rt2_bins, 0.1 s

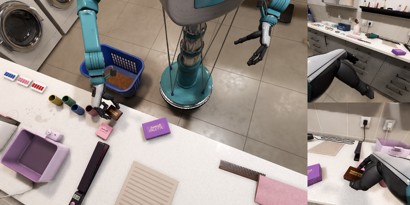R 317 -553 68, 48 30 -83, 53 -85 0, 26, tips 15 18 124, 15 73 125, 6 45 63. L 290 87 80, -5 -77 -64, -100 3 4, 96, tips 15 12 123, 21 -106 124, 4 -106 125. Camera 631 -416 761, -38 6 -92, 37 92 -10

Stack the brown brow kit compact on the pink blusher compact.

0 136 116 127 130 129 133 228 128 127 127 128 128 128 128 128 128 128 128 128 128 128 128 0 128 128 128 128 128 128 128 128 128
